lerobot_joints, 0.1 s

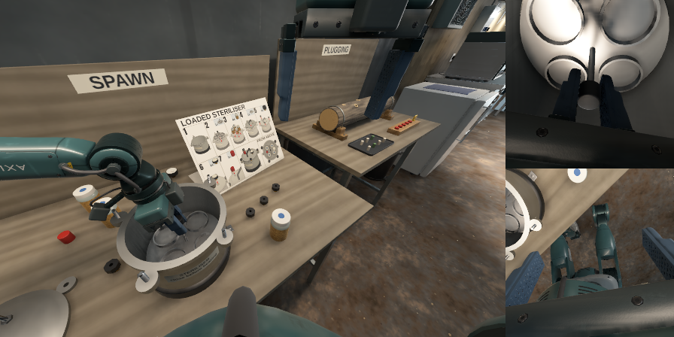R joints 152 31 -110 98 -37 99 -118, 333 -116 402, 0 0 -100, 0 -100 0, 110. L joints 117 53 -116 127 -79 65 -6, 365 157 122, 5 -21 -98, 97 26 0, 21. Torso joints 292. Base. Camera 116 -4 474, 80 -4 -61, -5 -100 0
{"right_j1.pos": 152.0, "right_j2.pos": 30.6, "right_j3.pos": -109.6, "right_j4.pos": 98.2, "right_j5.pos": -36.9, "right_j6.pos": 98.9, "right_j7.pos": -117.6, "right_grip.pos": 100, "left_j1.pos": 116.5, "left_j2.pos": 53.4, "left_j3.pos": -116.3, "left_j4.pos": 127.5, "left_j5.pos": -78.7, "left_j6.pos": 65.0, "left_j7.pos": -6.1, "left_grip.pos": 19, "t1.pos": 292.0, "forward.pos": 0.0, "left.pos": 0.0, "turn_left.pos": 0.0}

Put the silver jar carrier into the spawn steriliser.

{"right_j1.pos": 152.0, "right_j2.pos": 30.6, "right_j3.pos": -109.6, "right_j4.pos": 98.1, "right_j5.pos": -36.9, "right_j6.pos": 99.0, "right_j7.pos": -117.6, "right_grip.pos": 100, "left_j1.pos": 116.4, "left_j2.pos": 53.7, "left_j3.pos": -116.5, "left_j4.pos": 127.8, "left_j5.pos": -79.0, "left_j6.pos": 64.8, "left_j7.pos": -6.1, "left_grip.pos": 39, "t1.pos": 291.8, "forward.pos": 0.0, "left.pos": 0.0, "turn_left.pos": 0.0}
